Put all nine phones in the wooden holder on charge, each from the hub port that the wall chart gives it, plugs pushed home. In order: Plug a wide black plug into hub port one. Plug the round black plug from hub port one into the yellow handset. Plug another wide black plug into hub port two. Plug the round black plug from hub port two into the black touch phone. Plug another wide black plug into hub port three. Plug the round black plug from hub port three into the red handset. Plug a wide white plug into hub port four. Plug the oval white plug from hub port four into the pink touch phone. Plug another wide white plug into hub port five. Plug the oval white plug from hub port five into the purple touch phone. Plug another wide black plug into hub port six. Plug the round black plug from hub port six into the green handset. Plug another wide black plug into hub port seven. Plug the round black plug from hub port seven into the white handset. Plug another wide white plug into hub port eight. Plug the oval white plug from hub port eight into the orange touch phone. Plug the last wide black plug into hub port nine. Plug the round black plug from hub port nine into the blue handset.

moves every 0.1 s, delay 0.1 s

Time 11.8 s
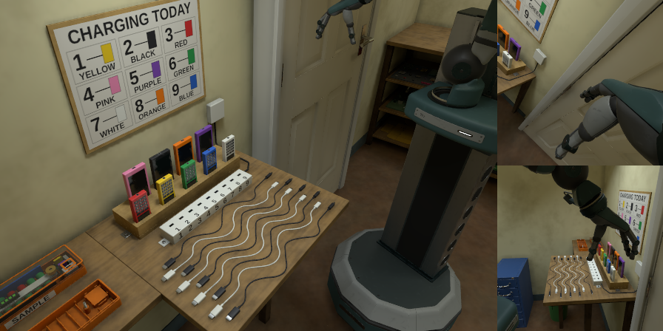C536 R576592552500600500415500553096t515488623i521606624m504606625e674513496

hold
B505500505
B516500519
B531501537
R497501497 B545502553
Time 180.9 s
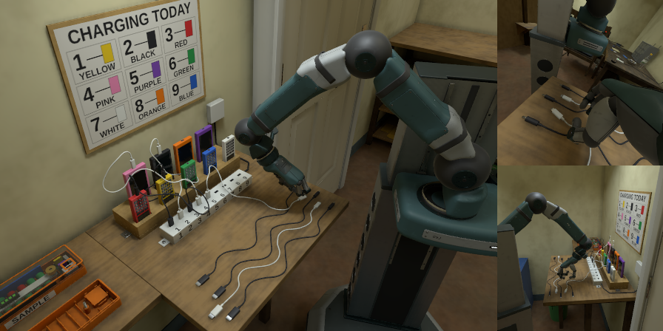C536 R539676457520595524575502433012t517528607i518566608m507543574e567567440

hold
hold
hold
hold
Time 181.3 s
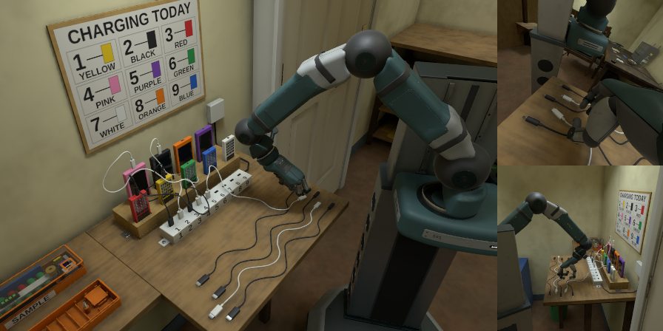C536 R539676458519595524575502433012t517528607i518566608m507543574e568567440

R507512506499501500500
R514524512498502501500
R516526514497502501500
R512522510498502501500
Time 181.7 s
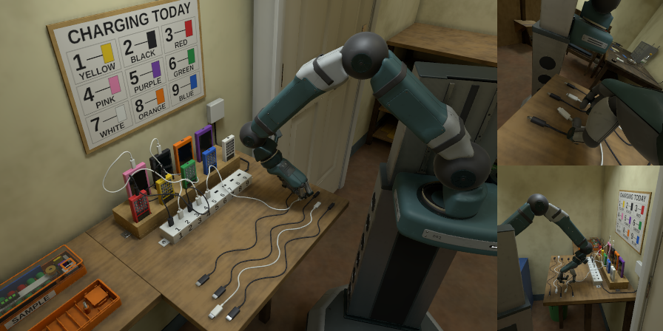C536 R542681460519596522573501432012t517528607i518566608m507543574e567569442

R507517505
R504513503500501500500
R502509502
R501506500
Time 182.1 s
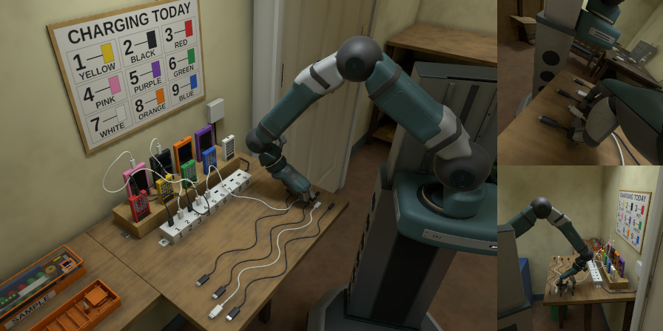C536 R545688463519596520572500431012t517528607i518566608m507543574e566572446

R500503499
hold
hold
Rt500505500i501495500
hold
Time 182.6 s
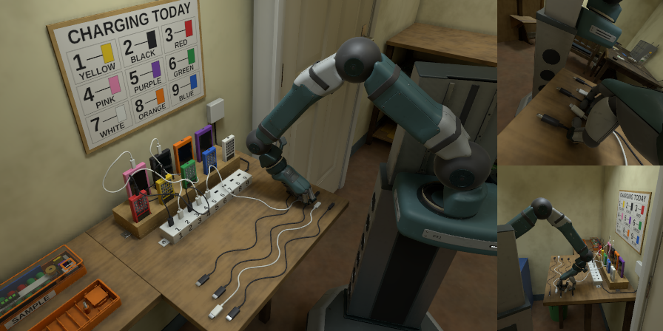C536 R545690463519596520572500430012t518528606i518566608m507543574e565573447

Ri500495500
Ri500495500
Ri500495500
Rt499498500i500499500
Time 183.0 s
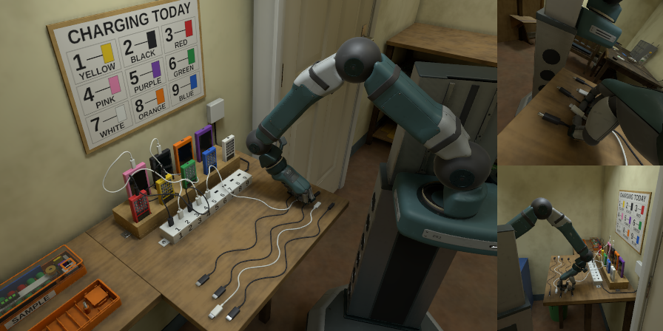C536 R545690463519596520572500430005t518532606i518561608m507543574e565573447

Rt500506497i501493496m500500499
Rt501514493i503486492m500500497
Rt502519490i504482489
Rt502518490m500500497
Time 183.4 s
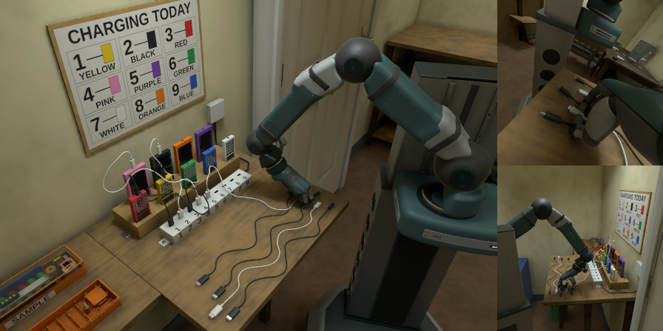C536 R545690463519596520572500430001t518534605i519557606m507543573e565573447

Rm500500497
Rt502517490i504484490m500500497
R500501500t501516491i503484491m500500497
Rt501515492i503485492m500500497
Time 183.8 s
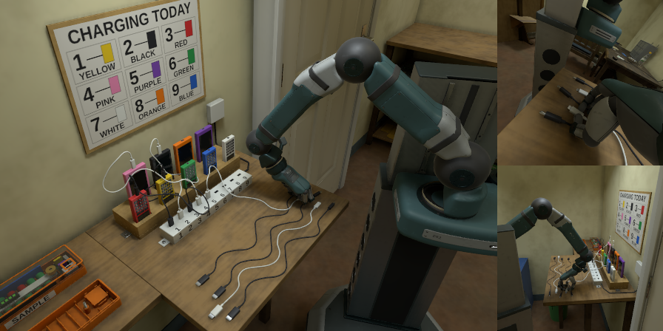C536 R545690463519596520572500430000t518535606i519557607m507543569e565573447

Rt501513492i503486492m500500497
Rt501512494i502487493m500500497
Rt501511495i502489494m500500497
Rt501510495i502490494m500501498
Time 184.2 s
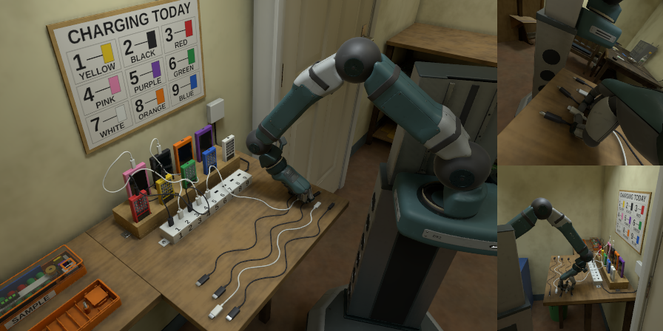C536 R545690463519596520572500430000t518535606i519556608m507543565e565573447

Rt501509496i501491495
Rt501508496m500501499
Rt501507497i500492496
hold
